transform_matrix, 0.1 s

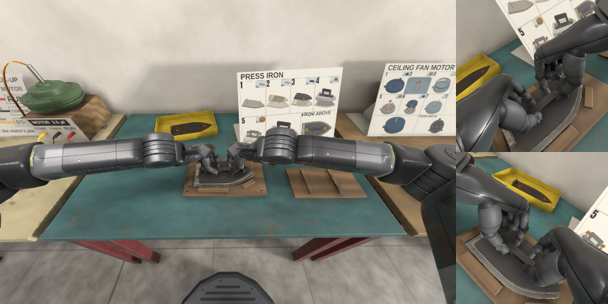R 487 -10 53, -9 30 -95, 94 33 1, 3, tips 16 34 124, 16 60 125, 7 45 63, -10 43 56, -22 42 51. L 486 43 53, -8 -35 -93, -96 28 -3, 3, tips 17 -35 124, 16 -60 125, 7 -45 63, -10 -42 56, -22 -42 51. Base. Head 0 37. Camera 166 0 479, 68 0 -73, 0 -100 0
right matrix: -0.317 0.944 -0.094 0.487 0.896 0.331 0.297 -0.010 0.312 0.010 -0.950 0.053; gripper: 0.003; thumb: 0.016 0.034 0.124; index: 0.016 0.060 0.125; middle: 0.007 0.045 0.063; ring: -0.010 0.043 0.056; little: -0.022 0.042 0.051
left matrix: -0.275 -0.958 -0.076 0.486 -0.891 0.284 -0.354 0.043 0.360 -0.029 -0.932 0.053; gripper: 0.003; thumb: 0.017 -0.035 0.124; index: 0.016 -0.060 0.125; middle: 0.007 -0.045 0.063; ring: -0.010 -0.042 0.056; little: -0.022 -0.042 0.051
base: 0.000 0.000 0.000
head: 0.000 0.649

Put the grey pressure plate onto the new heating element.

right matrix: -0.321 0.942 -0.095 0.486 0.894 0.334 0.298 -0.010 0.313 0.011 -0.950 0.049; gripper: 0.000; thumb: 0.016 0.038 0.123; index: 0.016 0.056 0.124; ring: -0.010 0.044 0.055; little: -0.021 0.041 0.051
left matrix: -0.284 -0.956 -0.074 0.485 -0.889 0.291 -0.353 0.043 0.359 -0.035 -0.933 0.048; gripper: 0.000; thumb: 0.017 -0.038 0.123; index: 0.016 -0.057 0.124
